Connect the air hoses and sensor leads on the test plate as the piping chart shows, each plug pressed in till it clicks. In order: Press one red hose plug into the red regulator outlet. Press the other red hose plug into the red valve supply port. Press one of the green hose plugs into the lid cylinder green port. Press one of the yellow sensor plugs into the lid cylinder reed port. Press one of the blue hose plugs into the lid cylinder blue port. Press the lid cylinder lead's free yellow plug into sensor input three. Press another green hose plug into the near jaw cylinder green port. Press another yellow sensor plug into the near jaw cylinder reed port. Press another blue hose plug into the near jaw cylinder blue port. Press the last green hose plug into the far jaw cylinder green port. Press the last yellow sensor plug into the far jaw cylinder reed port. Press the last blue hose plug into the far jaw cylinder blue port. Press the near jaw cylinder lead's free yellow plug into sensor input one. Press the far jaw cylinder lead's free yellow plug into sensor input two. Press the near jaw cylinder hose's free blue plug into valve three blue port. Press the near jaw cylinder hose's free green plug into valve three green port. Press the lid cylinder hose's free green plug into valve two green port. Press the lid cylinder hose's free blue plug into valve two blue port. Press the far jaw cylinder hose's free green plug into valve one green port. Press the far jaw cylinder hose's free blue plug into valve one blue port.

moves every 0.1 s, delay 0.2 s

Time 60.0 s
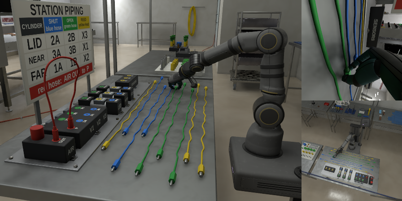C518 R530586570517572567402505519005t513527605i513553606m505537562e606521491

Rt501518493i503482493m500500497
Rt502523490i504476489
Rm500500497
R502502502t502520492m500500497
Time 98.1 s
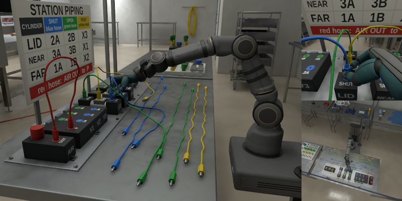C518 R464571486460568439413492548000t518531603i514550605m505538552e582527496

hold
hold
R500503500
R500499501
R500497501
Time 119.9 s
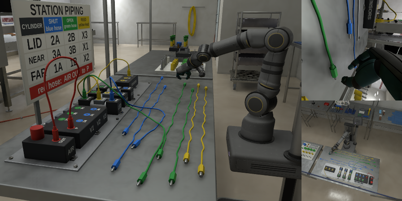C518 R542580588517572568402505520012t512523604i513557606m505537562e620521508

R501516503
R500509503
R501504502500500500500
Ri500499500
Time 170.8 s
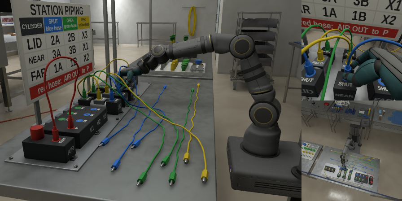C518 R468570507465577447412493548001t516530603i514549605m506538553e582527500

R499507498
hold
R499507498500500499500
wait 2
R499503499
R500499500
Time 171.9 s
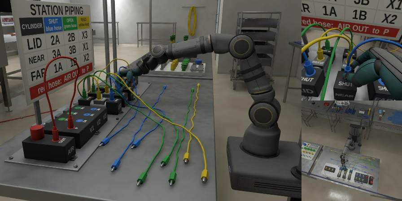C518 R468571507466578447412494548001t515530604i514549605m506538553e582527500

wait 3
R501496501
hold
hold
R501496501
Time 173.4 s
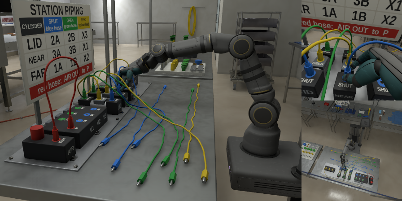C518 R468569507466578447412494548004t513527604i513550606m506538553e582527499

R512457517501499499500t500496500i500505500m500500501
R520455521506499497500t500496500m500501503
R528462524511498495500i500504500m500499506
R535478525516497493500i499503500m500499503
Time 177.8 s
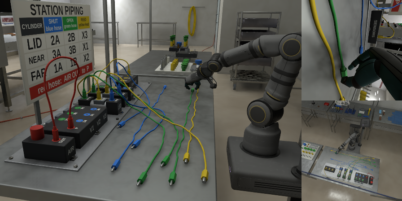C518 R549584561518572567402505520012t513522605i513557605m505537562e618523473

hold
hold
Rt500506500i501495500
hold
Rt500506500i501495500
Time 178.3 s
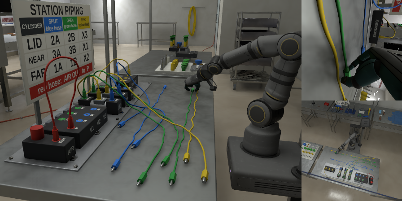C518 R549587562517571568402504520012t513522605i512556605m505537562e617523473

Rt500506500i501493500
Rt500506500
Rt500505498i501494498
Rt501513495i502485495m500500498
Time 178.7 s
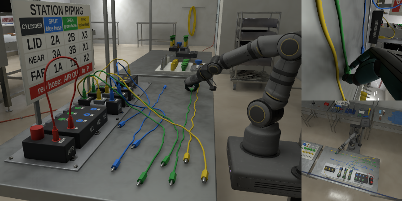C518 R549587561517571568402504520005t513528605i512554606m505537562e617523473

Rt502520491i504477490m500500497
Rt502521491i505474489
Rt502520491m500500497
R501500499t502520491
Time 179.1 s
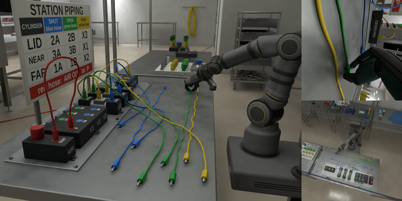C518 R549586562516571568402503520001t513532604i515554606m505537560e617523473

R501487499m500500497
R495473497496501500500
R485462494493502503500t500515494i503482493m500500497
R474462493488504506500t499510496i502488496
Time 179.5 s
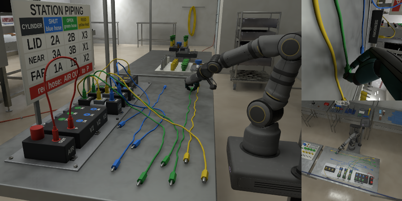C518 R549584561517572568402505520000t514532604i513552606m505537557e618523473

R466468493485505508500m500500498
R461475493482506510500m500500498
R459479493481506511500m500501498
R459480493481506511500t500514495i502486495
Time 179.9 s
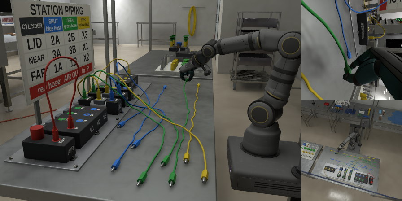C518 R540572558515582556403501524002t513530604i513552606m506537554e619523476

R460480494481506511500t500516494i503484494
R460480493481506511500t500518493i503482493
R460480493481507511500t501520492i504480492
R459481493481507511500t502522490i504478491
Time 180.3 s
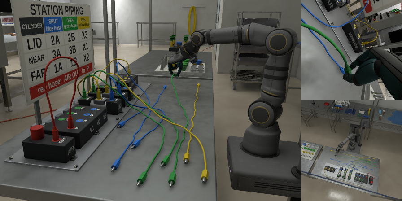C518 R526565555507594534405495532002t512530604i513552605m506538553e611521484

R459482493481506511500t503523490
R458484493481506511500
R457486492482506511500t510521491
R455488491482507511500
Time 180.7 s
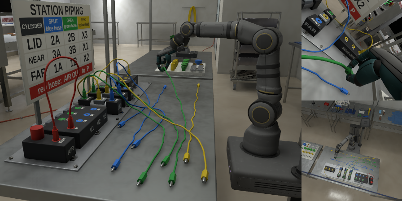C518 R513560552498599514409493541000t506533603i516550606m506538553e602521491

R454490491481507511500
R452491490481506512500
R450494490481506512500
R448496489482506512500
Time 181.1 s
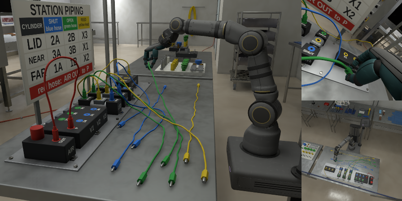C518 R495554547484598489414492551000t508532604i515551606m506538553e592523498

R447499488481507511500t510522490
R446500488481507511500
R444502487481507511500
R443503487481506512500
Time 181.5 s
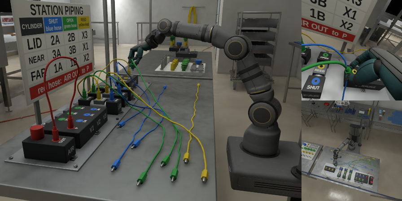C518 R476553542470590469419494559000t509532604i514551606m506538553e581529505

R443505487482506512500t504522490i503477489
R449510488484506510500
R458518490488505508500
R470524493492503505500
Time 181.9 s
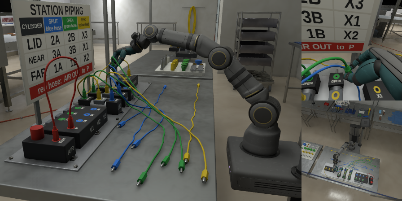C518 R456554537456576452425498566001t512531604i514551606m506538553e567539510

R481526496
R490521498t504516494i502483493
Rt503511497i501489496
Rt503511497
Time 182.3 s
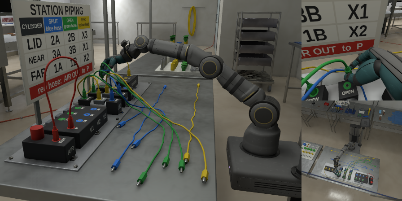C518 R446561534451569447427500568001t511531604i514550605m506538553e559548511

hold
hold
hold
hold
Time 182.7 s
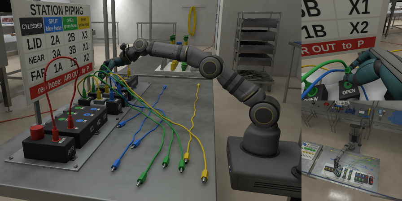C518 R445564534451569447427500568002t511529605i513550605m506538553e559549511

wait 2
R501500500497500499500
R501500500494500498500
R501500499491500497500
R500500499491500496500
R500500499491500496500
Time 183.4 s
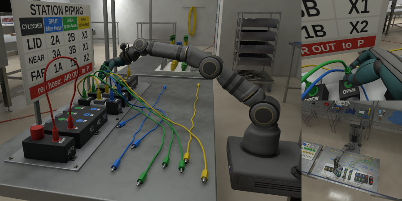C518 R445564534451568445427503569002t511529605i513550605m506538553e559549511

R501500499493500496500e480542507
R502501499
R502501499498500499500
hold
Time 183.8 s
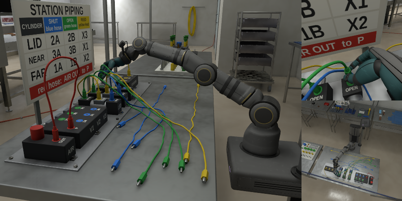C518 R445564533454564439428513568002t511529605i513550605m506538553e554558514

hold
hold
hold
hold
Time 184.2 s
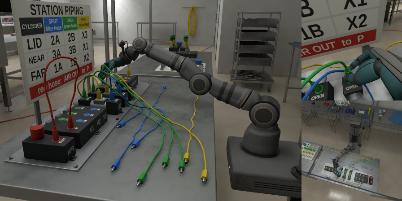C518 R446564533455564438428515568002t511529605i513550605m506538553e551566514

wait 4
R498503501e506482499
R496506500e509476498
R497509500e508476498
R498508500e505488499
R499506501e502494500
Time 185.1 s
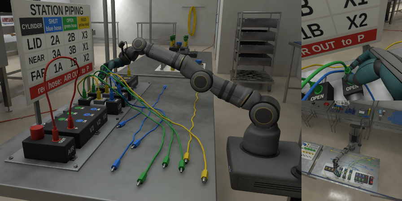C518 R445565533455564437428515567003t511529605i513550605m506538553e553562514

Re501497501
hold
hold
hold
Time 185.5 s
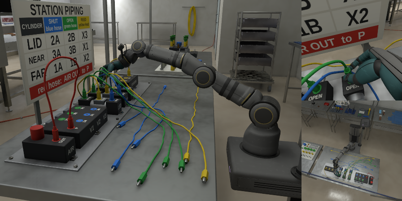C518 R445567533455564437428515567003t511529605i513550605m506538553e554559514

R500500501499500501500t503514495i502488496
R501501501t503516494i502486495
R501501501499500502500t503517494
R501501500499500502500
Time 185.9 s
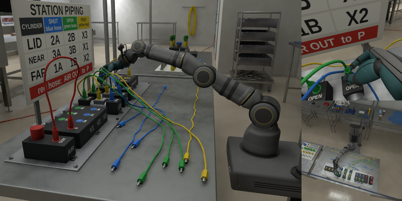C518 R445567533455564437428515567003t511529605i513550605m506538553e554558514

R501501500498500502500
R501502501498500502500t503518494i503484494
R501502501499500502500
R501502501499500502500
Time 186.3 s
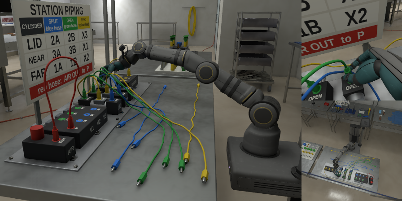C518 R445567533453562437427514567002t511529605i513550605m506538553e557554514

R501503501499500502500t504521491i503481492
R501505501499500502500t504524490i503478490
R500509501t505527487i505475488
R500513500t505530485i506473486
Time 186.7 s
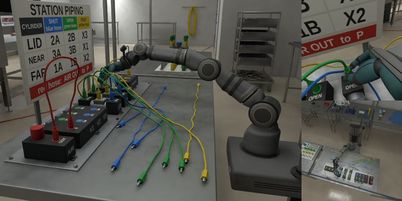C518 R445568533452559435427513567002t511530605i513550605m506538553e559552515

R500516500t505532483i506471483
R500516500
R500515500
R499514499
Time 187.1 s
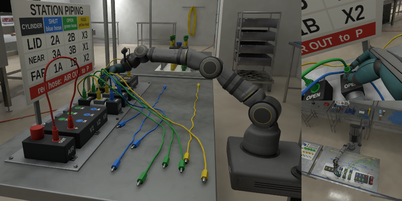C518 R445570533450558435427512567001t512530605i514550605m506538553e560550515

R499513498
R500510499
R500510499
hold
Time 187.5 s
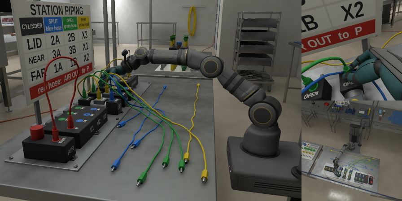C518 R445571533450558436427512567001t514530605i514550605m506538553e561550515

hold
R499504500
R499499501
R499497501
R499496501499500499500
hold
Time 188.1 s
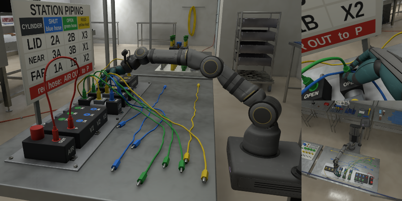C518 R445571533450558435427512567001t514530605i514550605m506538553e560550515

Rt504529485i505473486
Rt505530484i506472485
Rt505532483i506471484
hold
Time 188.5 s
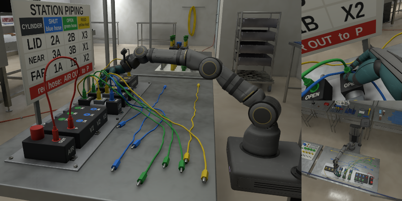C518 R445571533451558435427513567001t512530605i513550605m506538553e560551515

R501497501t505531484
R500495501t505530485i506472486
R500491501
R500488501t505529486i506473486
R500485500
R500485501500502501500
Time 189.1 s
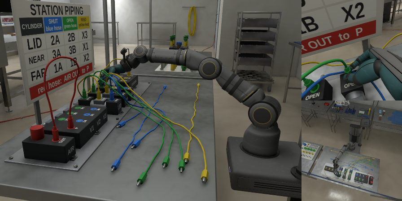C518 R445570533451558435427514567001t511530604i513550605m506538553e559551515

R501486501500504501500
R501494500500506500500t506526489i505476489
R500496499500507500500t505518493i503483493
R500497499500507500500t504514495i502487495
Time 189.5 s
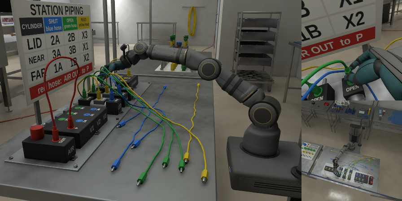C518 R445566533450558435428513568001t510530604i513550605m506538553e559551514

R500497499500507500500
R501497499500507500500
R501497499500507500500
R501497500500508500500
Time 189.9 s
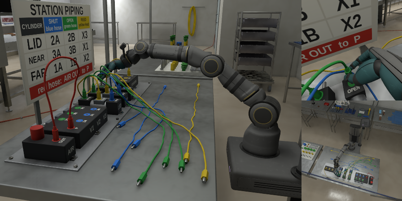C518 R445565533445558440433513573002t510530604i513550605m506538553e561547512

R501498499500508500500
R501497500500508500500
R501497499500507500500
R500497500500507499500
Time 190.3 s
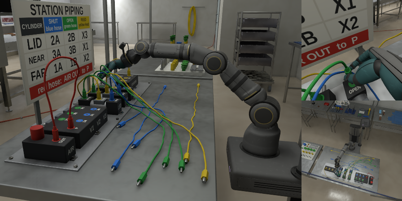C518 R445564533439558446441513580002t510530604i513550605m506538553e563544509

R500498500500506499500
R500498500500504500500
hold
hold
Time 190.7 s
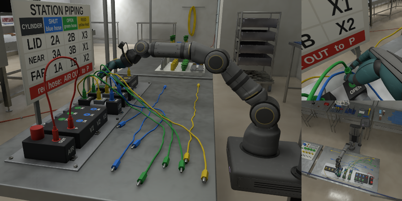C518 R445563533435558450447514584002t510530604i513550605m506538553e563542506

hold
hold
hold
hold
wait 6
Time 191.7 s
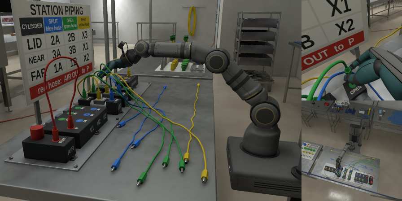C518 R445563533434558452449513585002t510530604i513550605m506538553e563541505

hold
hold
hold
hold
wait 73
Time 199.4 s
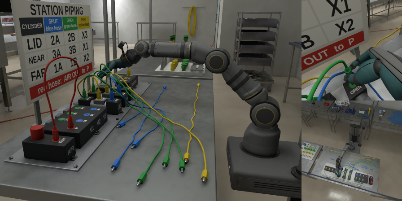C518 R445563533434558452449513585002t510530604i513550605m506538553e563541505

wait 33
R504491499500503499500
R509482497501505499500
R513472495501507498500
R516469495501507498500
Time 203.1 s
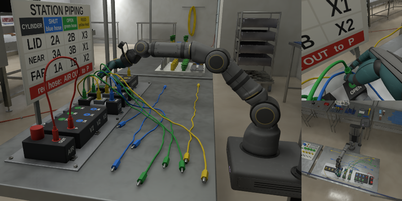C518 R445562533434558452450513586002t510530604i513550605m506538553e563541505

R517467495500508498500
R519466495500508499500
R521465495500507499500
R522466496500506499500
